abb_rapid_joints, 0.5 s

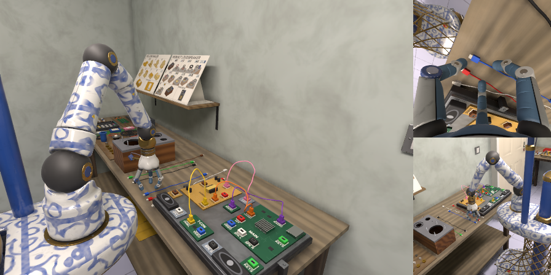R joints -48 32 -14 122 16 27 19, 371 231 48, 1 1 -100, 100 5 1, 50, tips 0 -39 146, 26 15 146, -26 15 147. Torso joints 564. Base. Camera 17 -637 588, 57 75 -33, 80 -60 2
MoveAbsJ [-48.3,32.3,-13.7,122.0,16.5,26.8,19.1], vmax, fine, tool0;
g_MoveTo 50.4;
Set_thumb [0.0,-39.3,146.4];
Set_index [26.2,15.1,146.5];
Set_middle [-26.0,15.0,146.6];
Set_torso [564.3];
Set_base [0.0,0.0,0.0];

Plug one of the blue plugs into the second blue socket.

MoveAbsJ [-46.3,36.7,-11.8,120.0,18.0,25.4,18.1], vmax, fine, tool0;
g_MoveTo 37.2;
Set_thumb [0.0,-38.6,146.7];
Set_index [17.0,9.7,148.5];
Set_middle [-16.8,9.6,148.7];
Set_base [-0.1,0.0,0.0];
